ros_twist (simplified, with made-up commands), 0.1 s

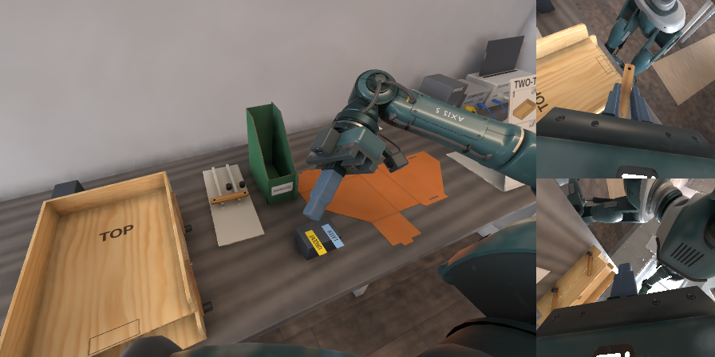R 295 -187 227, -48 73 -50, -77 -7 64, 0. L 349 267 205, -50 -48 -72, -70 72 1, 18. Base. Head -23 42. Camera 106 -33 498, 68 -30 -67, -40 -92 0

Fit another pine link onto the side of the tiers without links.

right_twist: {linear: {x: 0.000, y: 0.000, z: 0.000}, angular: {x: 0.00, y: 0.00, z: 0.00}}
right_gripper: {position: 0.000}
left_twist: {linear: {x: 0.000, y: 0.000, z: 0.000}, angular: {x: 0.00, y: 0.00, z: 0.00}}
left_gripper: {position: 0.000}
cmd_vel: {linear: {x: -0.001, y: 0.000}, angular: {z: -0.01}}
head: {pan: 0.00, tilt: 0.00}
